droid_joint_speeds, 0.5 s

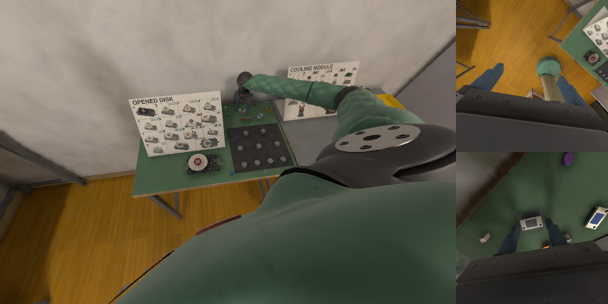R joints 39 59 -56 87 -114 77 71, 745 -529 17, 0 0 -100, -74 -67 0, 54. L joints 160 78 -133 118 113 -106 38, 549 498 642, 0 0 -100, 0 -100 0, 110. Torso joints 870. Base. Head -32 58. Camera 120 -36 770, 45 -28 -85, -52 -85 0

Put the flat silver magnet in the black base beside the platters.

[0.00, 0.00, 0.00, 0.00, 0.00, 0.00, 0.00, 0.87, 0.00, 0.00, 0.00, 0.00, 0.00, 0.00, 0.00, 0.00, 0.000, 0.000, 0.000, 0.000, 0.00, 0.00]
